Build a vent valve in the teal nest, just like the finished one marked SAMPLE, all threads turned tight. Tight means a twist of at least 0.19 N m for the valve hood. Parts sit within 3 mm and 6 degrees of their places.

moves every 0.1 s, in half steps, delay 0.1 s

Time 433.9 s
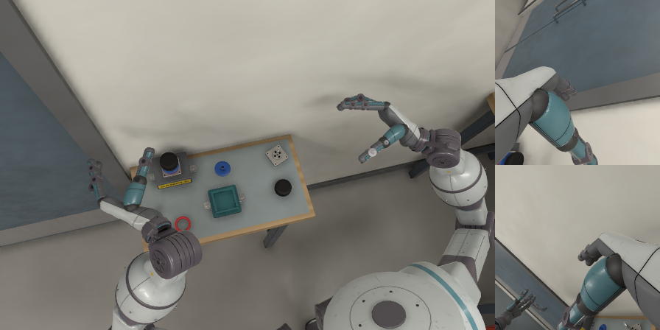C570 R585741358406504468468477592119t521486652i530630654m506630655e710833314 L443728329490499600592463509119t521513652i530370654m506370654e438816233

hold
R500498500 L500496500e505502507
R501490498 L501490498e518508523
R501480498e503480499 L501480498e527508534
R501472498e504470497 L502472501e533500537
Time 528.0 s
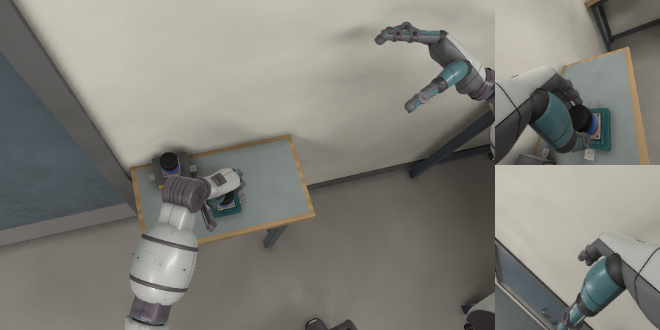C570 R585670358406504468468477592119t521486652i530630654m506630655e711758308 L502803331499600498432498426057t522481653i534403655m509403655e457762209

L503500499503412499500
L503500499504410502500
L504500500504408502500
L504500500502402501500
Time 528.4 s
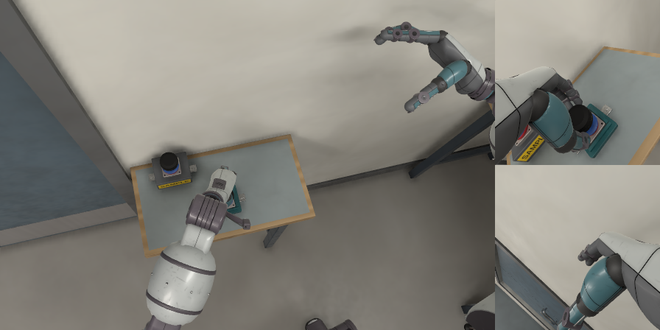C570 R585670358406504467467477592119t521486652i530630654m506630655e711758308 L502803331500600499491499400056t522480653i534404655m509403655e461769200

L502498501502392501500
L502498501501386503500
L504500502498386504500i500501500m500501500e602560578
L504500502498414504500t499496500i500505500m500504500
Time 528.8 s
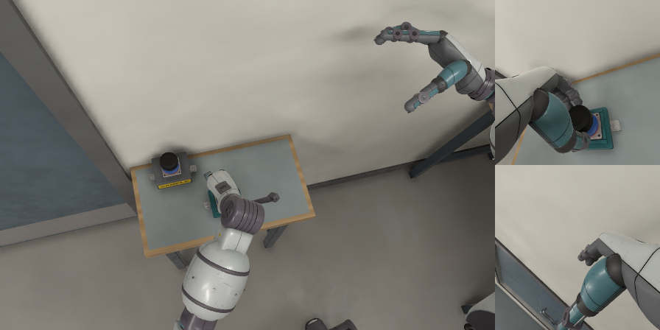C570 R585670358406504467467477592119t521486652i530630654m506630655e711758308 L502803331502600501564499423056t522480653i534404655m509403655e477784205

L504502502498458504500t499495500i500506500m500505500
Li500506500m500505500
Lt500496500i500506500m500505500
Lt500496500i500501500m501500500
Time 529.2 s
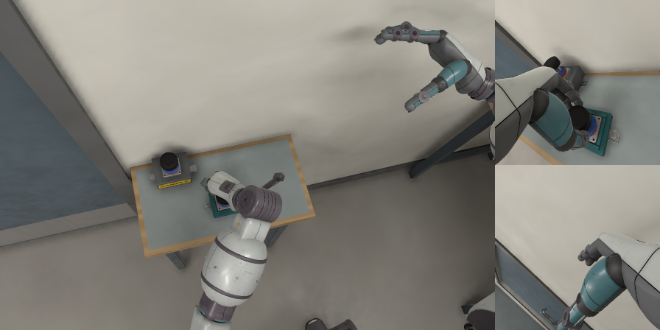C570 R585670359406504467467477592119t521486652i530630654m506630655e711758307 L503803331501600500583500444047t521476653i534409655m509408655e487789214

Li500503499m500501499
Lt501490498i499505498m500504498
L498502499500528500500t501485497i499509498m499508498
L498502499500574500500t501485497e428466444
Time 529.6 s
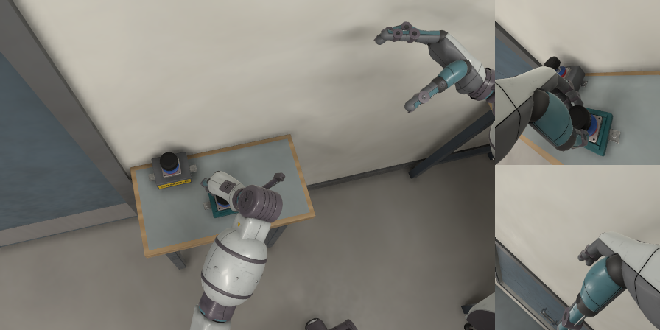C570 R585670359406504467468477592119t521486652i530630654m506630655e711758307 L503803331500600500582500443045t521474653i534410654m509409654e487788214

L496502498500604500500t501485497i499510498m500508498
L496502498501614498500i499509499
L496502498501610498500
L496504500502602496500
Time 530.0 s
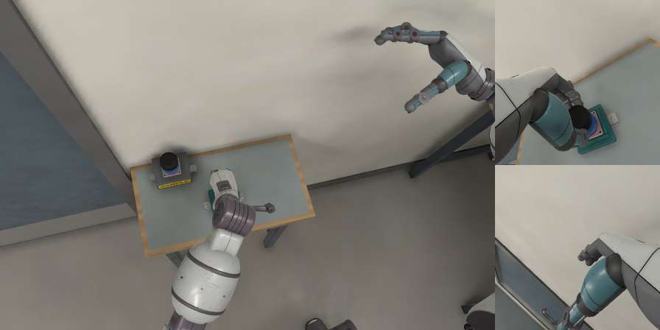C570 R585670358405504468468477592119t521486652i530630654m506630655e711758308 L503803331498600499522499403043t523474653i534410654m509410654e471779203

L497504501502594496500
L496504500500590496500
L495504502499588497500
L496504503499588497500
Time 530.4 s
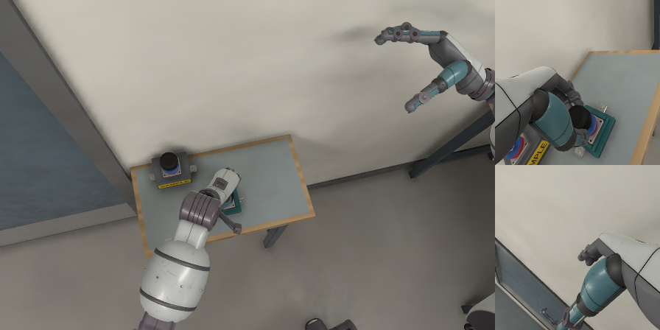C570 R585670358405504468468477592119t521486652i530630654m506630655e711758308 L503804331499600500455500410043t522474653i534411655m509410654e458765201

L496504503498590499500
L496504503498594499500
L498504504498600499500t498485497
L499504502497606501500t499489498i499507499m500505499
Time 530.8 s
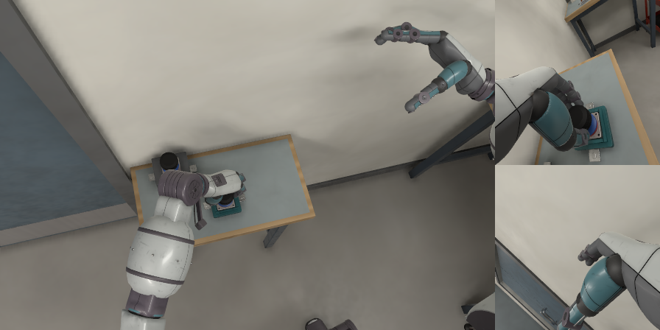C570 R585670358406504468468477592119t521486652i530630654m506630655e711758308 L502804331500600501410500457043t523474653i534410655m509410654e456759212

L501504503497610501500t500496500i500502500m500502500
L501504503497606501500t501500500i500499500m500499500
L501502503497568501500t501500500
L501500503497520501500t500501500i500499500m500499500
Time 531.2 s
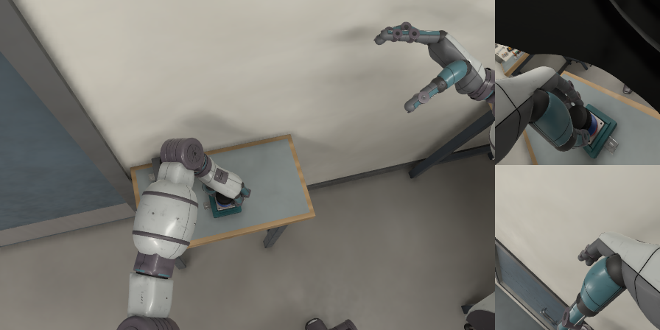C570 R585670358406504468467477592119t521486652i530630654m506630655e711758308 L502804331501600501405500530046t523475653i535409655m509409654e461754233

L498498499499460502500i500499500m500499500
L498498499499412502500t499503500i500497500m500497500
L497500496500392500500t500504500i500496500m500495500e469526394
L498498499503390499500t500503500i499496500
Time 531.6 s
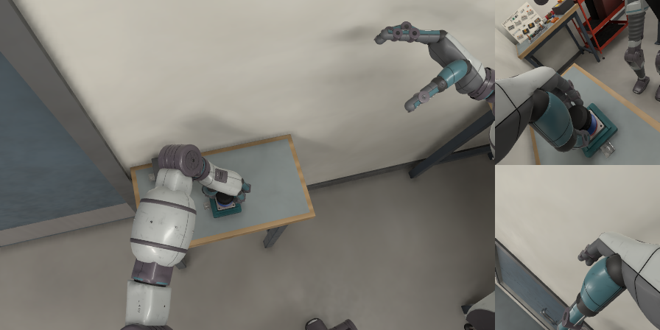C570 R585670358406504467467477592119t521486652i530630654m506630655e711758308 L502804331499600499400499494051t523477653i535407655m509406654e460755228

L500496500504398497500m500498500
L503500499504404497500t499500500
L503500499504408497500t499501500e505536426
L503498499504410497500e525554439
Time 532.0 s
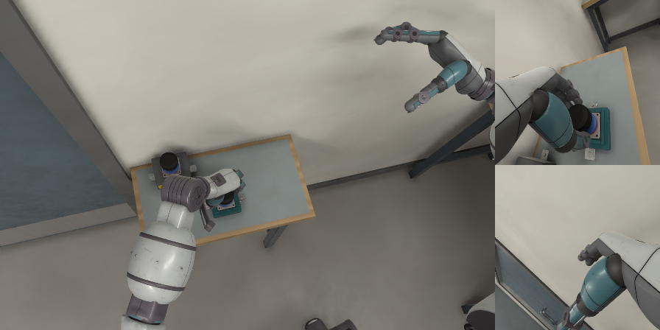C570 R585670358406504468468477592119t521486652i530630654m506630655e711758308 L502803331500600499436499423056t522480653i534403655m509403654e456761206

L501500498503410499500
L501498498504408502500i500501500
L503498499504406502500e553560489
L504500502502400501500
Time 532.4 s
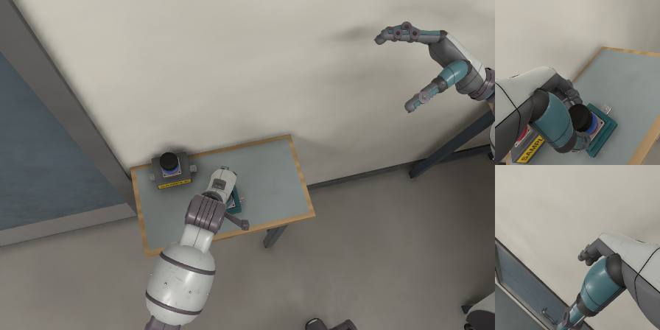C570 R585670358406504467467477592119t521486652i530630654m506630655e711758308 L502803330500600499489499401056t522480653i534404655m509403654e461769200

L504500502501394503500
L504500502501388503500
L504500502501386503500e603562574
L504500502498410504500t500497500i500504499m500503500
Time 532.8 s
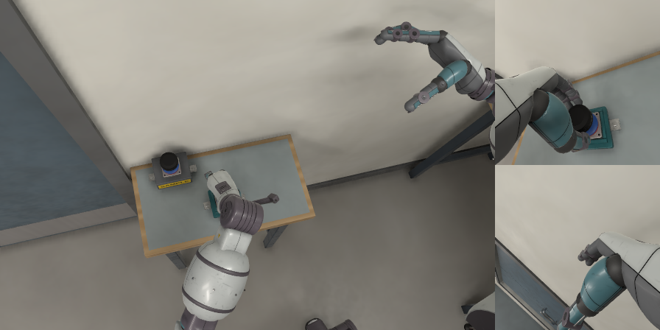C570 R585670358406504467467477592119t521486652i530630654m506630655e711758308 L502803331502600501562499422056t522480653i534404655m509403654e478784205

L504500502498454504500t500495500i500506499m500505500
L500502500i500505500
Lt499496500i500504500m500505500
L499502497499500502500t499501500i500499500m500505500
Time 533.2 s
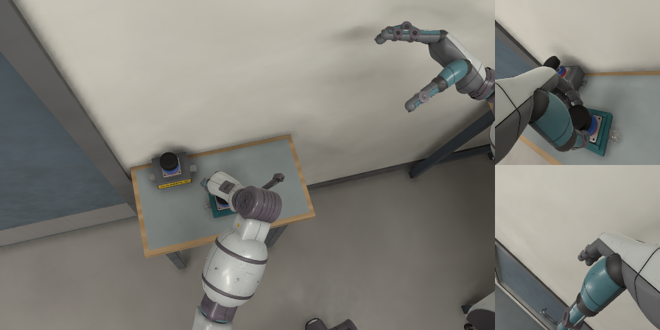C570 R585670359406504467467477592119t521486652i530630654m506630655e711758308 L502804331501600500583500444048t522477653i534409654m509408654e489790213

L500502500m500501500
Lt500494499i499503499m500501499
L502502501500518500500t501488498i499507499m500504498
L500504500500548500500t501483497i499509499m500507498
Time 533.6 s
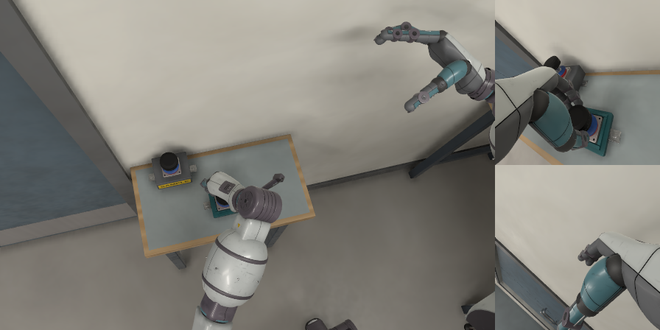C570 R585670358406504467468477592119t521486652i530630654m506630655e711758308 L503804331500600500582500443047t521476653i534409654m509409654e489790214

L498506499500570500500
L498508499501578498500i499508499m500507499
L498508499501580498500
L498508499501580498500
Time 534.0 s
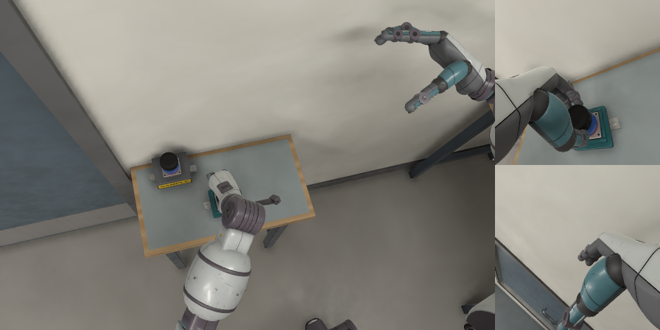C570 R585670358406504468468477592119t521486652i530630654m506630655e711758307 L503804331499600500545500411045t522475653i534409654m509410654e478784205

L498508499499578497500i499509499
L496508498499578497500
L496508500499578497500
L496508500499578497500
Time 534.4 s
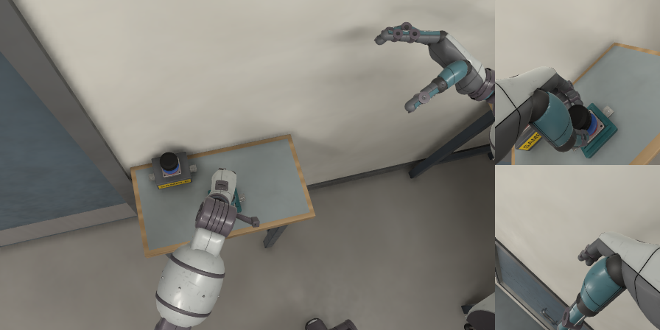C570 R585670358406504468468477592119t521486652i530630654m506630655e711758307 L502804331498600500489500401045t522475653i534409655m509410654e465774199

L497508501499580497500
L497508501499580497500
L497510501498578499500
L497510501498578499500
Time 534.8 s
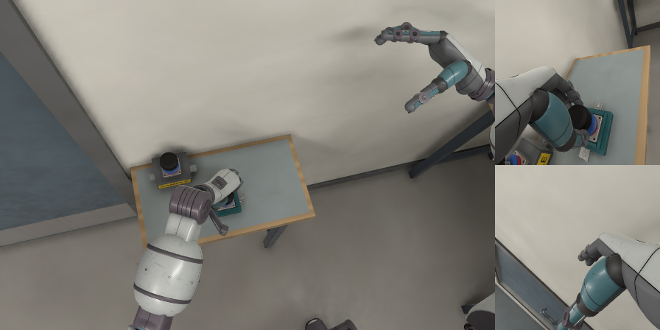C570 R585670358405504468468477592119t521486652i530630654m506630655e711758307 L502804331499600501437500423045t522475653i534409655m509410654e457764203

L497508501496580498500
L497508501496580500500
L499510502497580501500
L499510502497580501500
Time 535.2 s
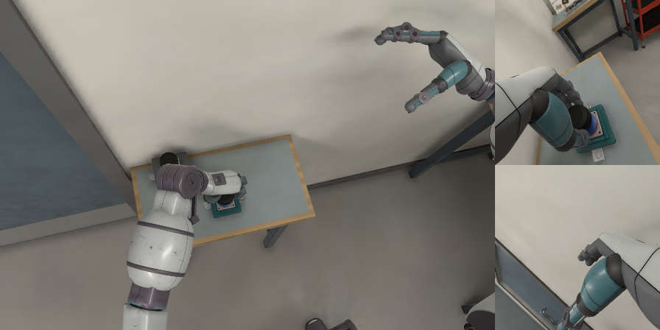C570 R585670358405504468468477592119t521486652i530630654m506630655e711758308 L502804331500600501405500470045t522475653i534409655m509410654e457759216

L499508502497580501500
L499508502496578503500
L499508502496562503500t500493499i500504499m500503499
L499508502497536501500t500499500i500500501m500501500
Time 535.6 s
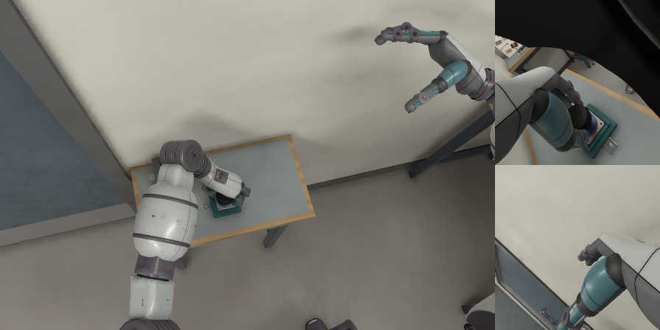C570 R585670358406504468468477592119t521486652i530630654m506630655e711758308 L502804331501600501403500525045t522475653i534409655m509410654e461755232

L500508500499514502500t500501500i500499500m500499500
L500504500
L500502500499484502500t500501500i500499499m500499500
L500500500500452500500m500499500
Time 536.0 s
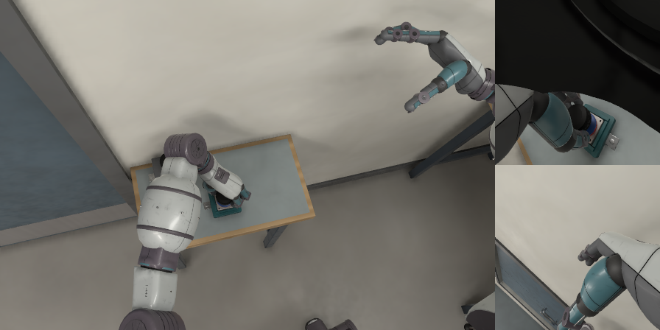C570 R585670358406504468468477592119t521486652i530630654m506630655e711758308 L502804331500600500405500531049t522477653i534407655m509408654e463754235

L498500499500430500500t500503500i500496500m500496500
L497498496500422500500t500503500
L499498497501422498500
L501496498501422498500
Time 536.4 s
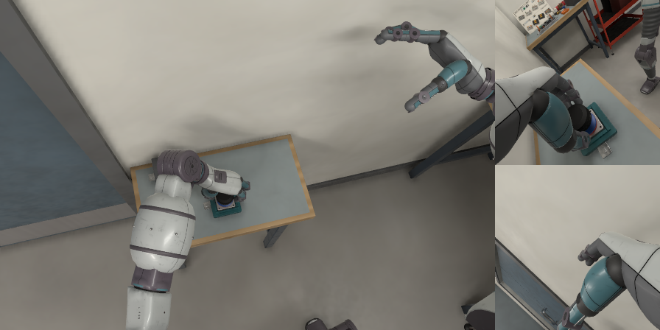C570 R585670358406504467467477592119t521486652i530630654m506630655e711758308 L502804331499600499402499478055t522480653i534404655m509404654e459759221

L500496500503422499500
L500496500503422499500
L501498498504422497500
L501498498503422499500
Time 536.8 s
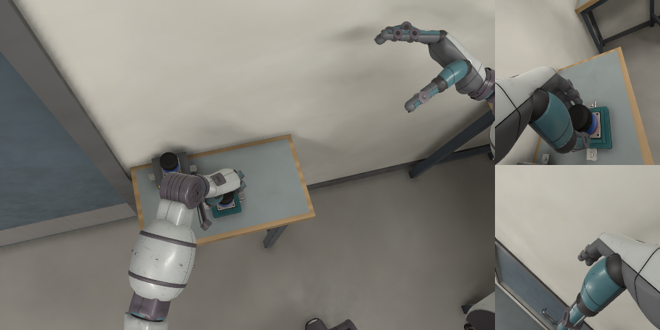C570 R585670358406504467468477592119t521486652i530630654m506630655e711758308 L502804331499600499425499434056t522480653i534404655m509404654e457762210

L501498498503422499500
L503500499503422499500
L503502499502422501500
L503500499502420501500
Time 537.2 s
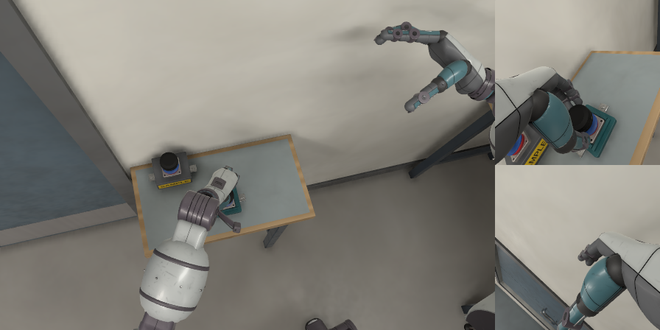C570 R585670358406504467467477592119t521486652i530630654m506630655e711758308 L502803331500600499479499402056t522480653i534404655m509404654e460768200

L504500500502420501500
L502500501502422501500
L502502501501422503500
L502500501499422502500
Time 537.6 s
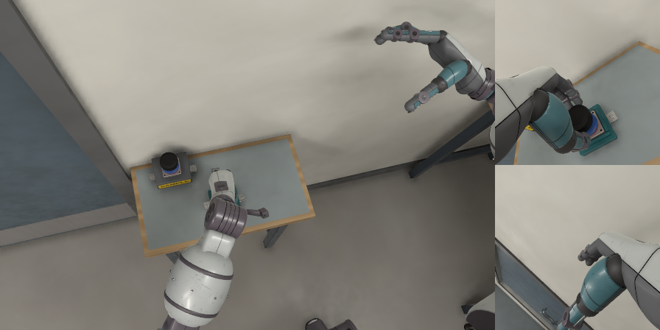C570 R585670358406504467467477592119t521486652i530630654m506630655e711758308 L502803331501600500529500404056t522480653i534404655m509404654e468777200

L504500500499420502500
L504500502499420502500
L504502502498430504500t500497500i500503500m500502500
L502502501498460504500t500494500i500505500m500504500
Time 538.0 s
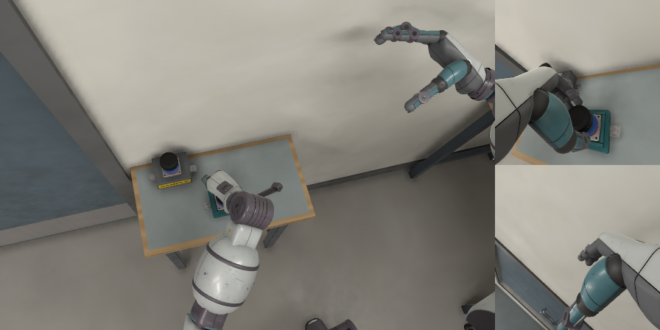C570 R585670358406504467467477592119t521486652i530630654m506630655e711758308 L502803331501600501579499439055t522480653i534404655m509404654e486789212

L500502500498486504500i500505500m500504500
Lt499496500i500506500m500504500
L499502497t499502500i499501500m500504500
L501502498m500501500
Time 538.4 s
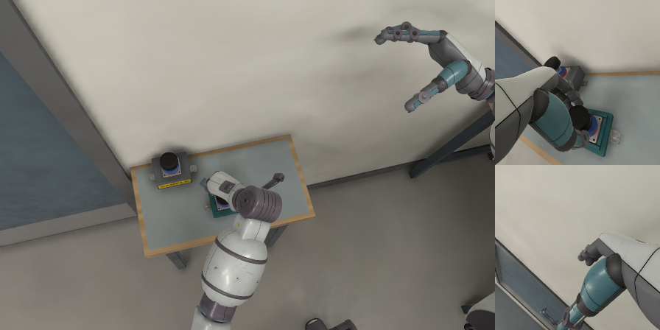C570 R585670358406504467467477592119t521486652i530630654m506630655e711758308 L502803331500600500583500444047t522476653i534409655m509408654e488789214

Lt500495500i499503500m500501500
L502502501500510500500t501488499i499507499m500504499
L500506500500538500500t501483497i499510498m500507498
L498508499500564500500
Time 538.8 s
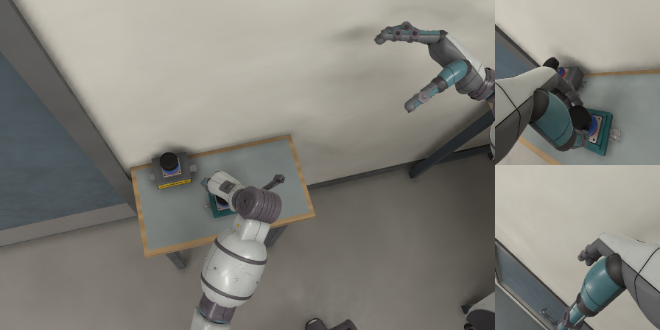C570 R585670359406504467468477592119t521486652i530630654m506630655e711758308 L503804331500600500579500439045t521475653i533410655m509409654e488789213

L496508498500576500500t501483497i499510498m500508498
L496508498501580498500
L496508498501580498500t500484497
L496508498501580498500
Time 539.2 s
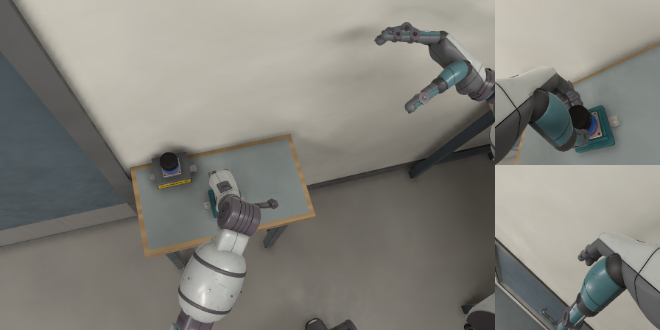C570 R585670358406504468468477592119t521486652i530630654m506630655e711758307 L503804331499600500536500407044t522474653i534410655m509410654e475782204

L496508500499580497500
L496508500499578497500
L496508500501578498500
L496508500501578498500
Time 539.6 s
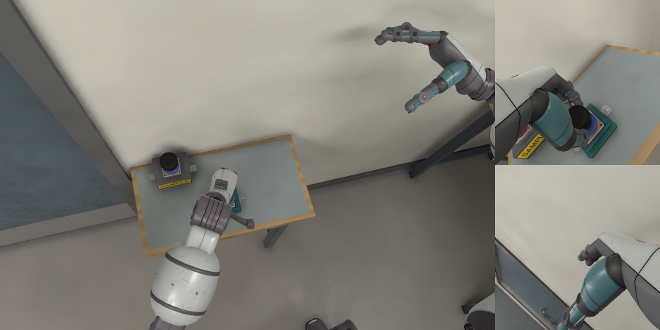C570 R585670358406504468468477592119t521486652i530630654m506630655e711758307 L503804331499600500479499402044t522474653i534410654m509410654e462771200

L495508502499578497500
L495508502499580497500
L496508503498580499500
L496508503498580499500
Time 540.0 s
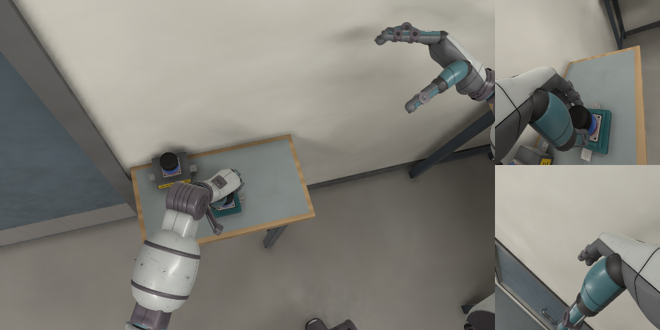C570 R585670358405504468468477592119t521486652i530630654m506630655e711758308 L502804331499600501429500429044t523474653i534410655m509410654e456762205

L496508503498578499500
L496508503498578499500t498484497
L499508502497580501500
L499508502497580501500
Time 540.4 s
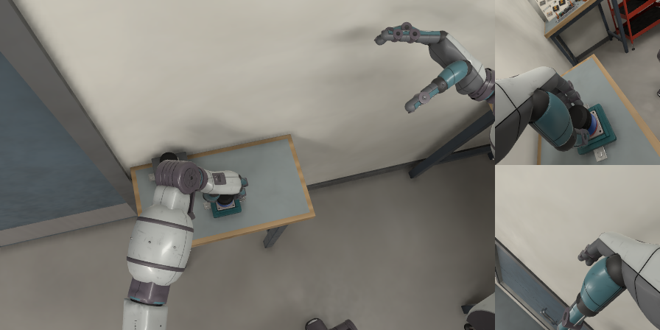C570 R585670358406504468468477592119t521486652i530630654m506630655e711758308 L502804331500600501401500486044t522474653i534410655m509410654e459757222

L498508504499580502500
L498508504499572502500t499490498i500506499m500505499
L501508503497544501500t500498500i500502500m500501500
L501506503497518501500t500501500i500499500m500499500
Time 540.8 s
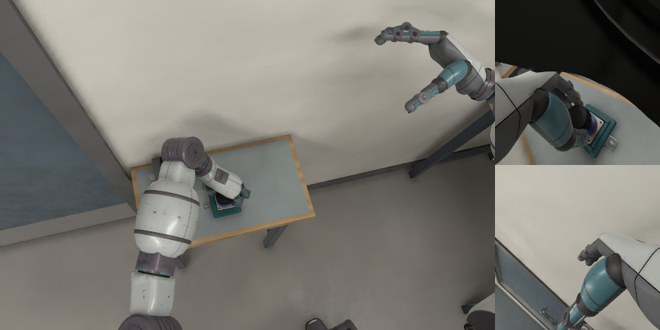C570 R585670358406504467467477592119t521486652i530630654m506630655e711758308 L502804331500600501405500531044t522474653i534410655m509410654e462754234

L499504502
L499502502499498502500t499500500i500499500m500499500
L500502500499488502500t499501500i500499500m500499500
L500502500500480500500t499504500i500497500m500496500
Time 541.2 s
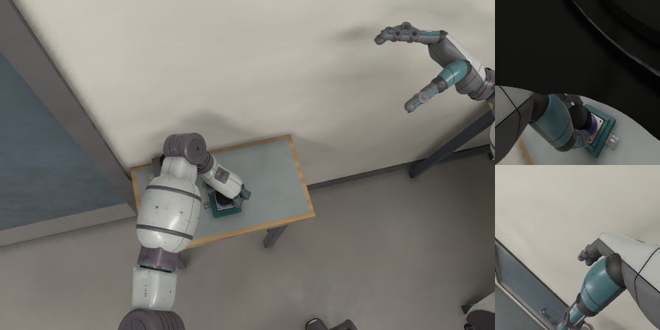C570 R585670358406504467468477592119t521486652i530630654m506630655e711758308 L502804331500600500406500533048t522476653i534408655m509408654e463753236

L500502500500476500500t499505500i499496500m500495500
L500500500500474500500m500497500
L500498500500474500500t500501500
L500498500501474498500
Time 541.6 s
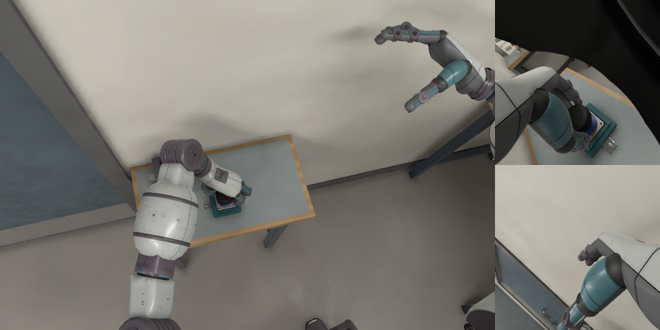C570 R585670358406504467468477592119t521486652i530630654m506630655e711758308 L502804331499600500401500515056t521481653i533404655m509404654e462755232

L500498500501474498500
L500498500500474500500
L500500500500466500500
L501502498503446499500
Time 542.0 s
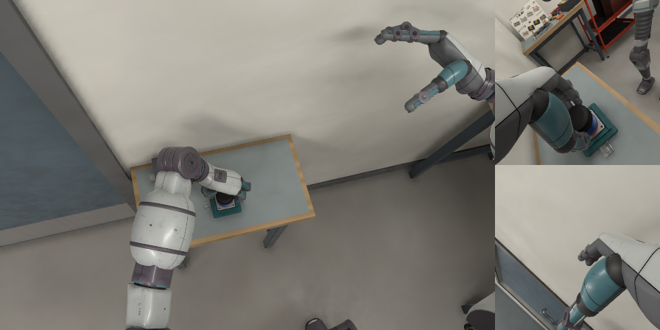C570 R585670358406504467468477592119t521486652i530630654m506630655e711758308 L502803331500600500400500496056t521480653i533404655m509404654e460757227

L499502497503430499500i501500500
L497500496501422498500
L499498497501422498500
L501500498503422499500
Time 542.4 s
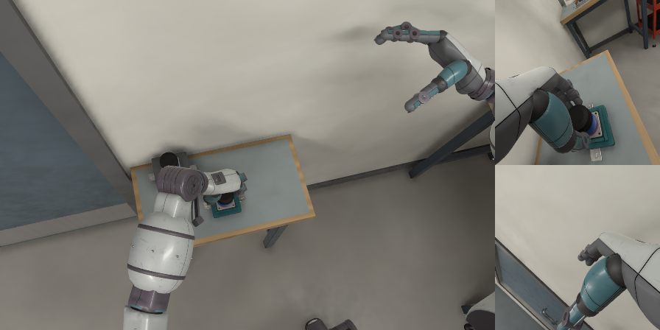C570 R585670358406504467467477592119t521486652i530630654m506630655e711758308 L502803331500600499419499441056t521480653i534404655m509404654e457761211

L503500499503422499500
L501500498502422501500
L501500498502422501500
L501502498502422501500
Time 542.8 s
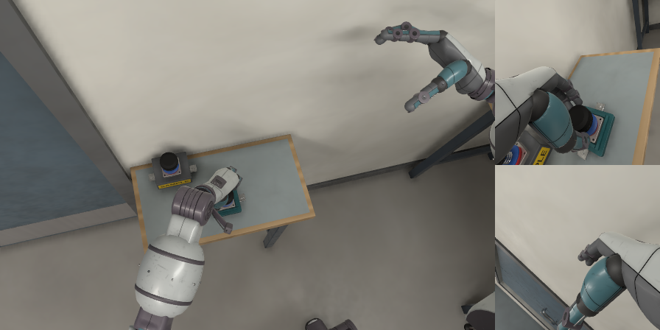C570 R585670358406504467467477592119t521486652i530630654m506630655e711758308 L502803331500600499457499410056t521480653i534404655m509404654e457764203

L503502499502422501500
L502502501502424501500
L502500501502422501500
L502500501499422502500
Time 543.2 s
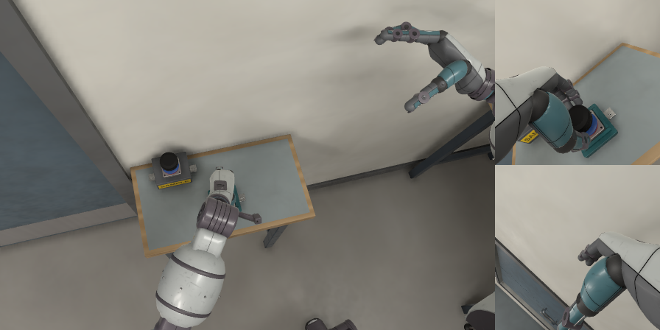C570 R585670358406504467467477592119t521486652i530630654m506630655e711758308 L502803331501600500512500401056t521480653i534404655m509404654e464773200

L503500499499422502500
L502502501498422504500
L502502501498422504500
L502502501498426504500t500498500i500502500m500501500
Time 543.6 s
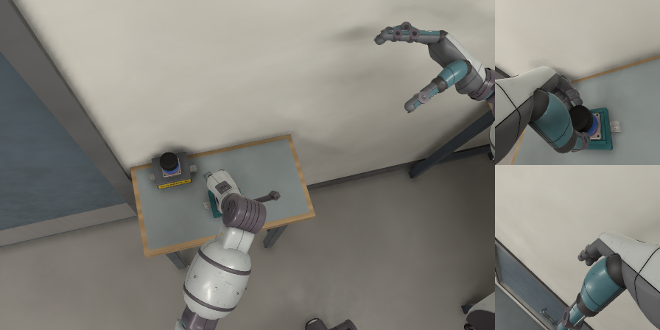C570 R585670358406504467467477592119t521486652i530630654m506630655e711758308 L502803331502600501569499428056t521480653i534404655m509404654e481786209

L503504499498452504500t500495500i500505500m500504500
Li500505500
Lt500496500i500505500m500504500
L498502499499500502500t500501500i500501500m500504500
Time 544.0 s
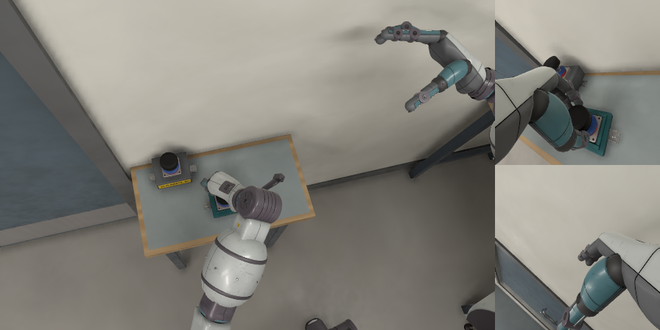C570 R585670359406504467467477592119t521486652i530630654m506630655e711758308 L503804331500600500583500444049t521477653i534408655m509407654e488789213

Lm500504500
Li499501500m500499500
Lt500493499i499504499m500501499
L500504500500516500500t501486498i499507499m500504499
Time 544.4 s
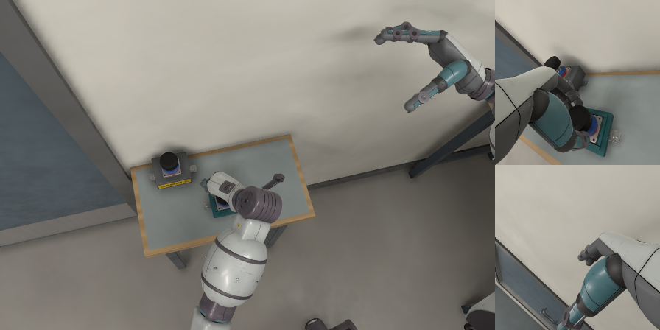C570 R585670358406504467468477592119t521486652i530630654m506630655e711758308 L502804331500600500583500444049t521478653i534408655m509409654e488789214

L500506500500548500500t501482497i499509498m500507498
L498506499500570500500
L498508499499578497500i499509499m500506499
L498508499499580497500
